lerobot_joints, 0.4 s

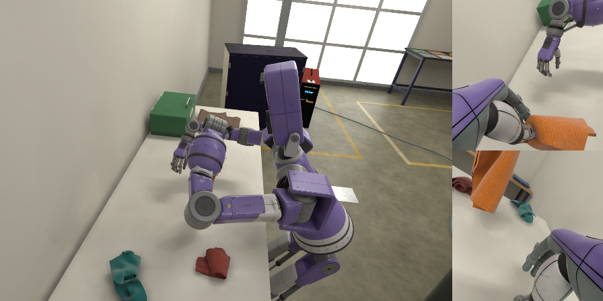R joints 65 54 -28 83 103 -77 -63, 524 -271 113, 6 20 -98, 30 93 21, 37, tips 15 21 124, 21 73 125, 4 73 125, -12 73 121. L joints 119 23 -61 116 83 -100 52, 404 -21 327, -14 10 -98, -78 61 17, 2, tips 15 -46 124, 21 -64 124, 4 -62 126, -13 -57 122. Torso joints 418. Base. Camera 318 872 991, -1 -84 -54, -99 -5 9
{"right_j1.pos": 65.4, "right_j2.pos": 53.9, "right_j3.pos": -28.3, "right_j4.pos": 82.6, "right_j5.pos": 103.1, "right_j6.pos": -76.7, "right_j7.pos": -62.9, "right_grip.pos": 39, "right_thumb_x.pos": 15.3, "right_thumb_y.pos": 20.7, "right_thumb_z.pos": 124.3, "right_index_x.pos": 21.2, "right_index_y.pos": 72.8, "right_index_z.pos": 125.1, "right_middle_x.pos": 3.8, "right_middle_y.pos": 72.7, "right_middle_z.pos": 125.1, "right_ring_x.pos": -12.4, "right_ring_y.pos": 73.0, "right_ring_z.pos": 121.5, "left_j1.pos": 119.0, "left_j2.pos": 23.0, "left_j3.pos": -60.7, "left_j4.pos": 116.1, "left_j5.pos": 82.7, "left_j6.pos": -100.2, "left_j7.pos": 52.0, "left_grip.pos": 2, "left_thumb_x.pos": 15.4, "left_thumb_y.pos": -46.2, "left_thumb_z.pos": 124.2, "left_index_x.pos": 20.5, "left_index_y.pos": -64.2, "left_index_z.pos": 124.3, "left_middle_x.pos": 4.1, "left_middle_y.pos": -61.5, "left_middle_z.pos": 126.2, "left_ring_x.pos": -12.6, "left_ring_y.pos": -57.3, "left_ring_z.pos": 121.8, "t1.pos": 418.4, "forward.pos": 0.0, "left.pos": 0.0, "turn_left.pos": 0.0}

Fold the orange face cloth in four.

{"right_j1.pos": 65.4, "right_j2.pos": 53.9, "right_j3.pos": -28.3, "right_j4.pos": 82.6, "right_j5.pos": 103.1, "right_j6.pos": -76.7, "right_j7.pos": -62.9, "right_grip.pos": 39, "right_thumb_x.pos": 15.1, "right_thumb_y.pos": 20.5, "right_thumb_z.pos": 124.5, "right_index_x.pos": 21.4, "right_index_y.pos": 73.4, "right_index_z.pos": 125.2, "right_middle_x.pos": 4.6, "right_middle_y.pos": 73.2, "right_middle_z.pos": 124.4, "right_ring_x.pos": -12.4, "right_ring_y.pos": 73.0, "right_ring_z.pos": 121.5, "left_j1.pos": 115.2, "left_j2.pos": 23.6, "left_j3.pos": -62.9, "left_j4.pos": 117.8, "left_j5.pos": 79.1, "left_j6.pos": -97.5, "left_j7.pos": 50.2, "left_grip.pos": 0, "left_thumb_x.pos": 19.8, "left_thumb_y.pos": -80.6, "left_thumb_z.pos": 104.5, "left_index_x.pos": 20.1, "left_index_y.pos": -46.2, "left_index_z.pos": 117.7, "left_middle_x.pos": 4.1, "left_middle_y.pos": -47.1, "left_middle_z.pos": 120.1, "left_ring_x.pos": -12.5, "left_ring_y.pos": -57.2, "left_ring_z.pos": 121.7, "t1.pos": 418.4, "forward.pos": -0.1, "left.pos": -0.1, "turn_left.pos": 0.0}
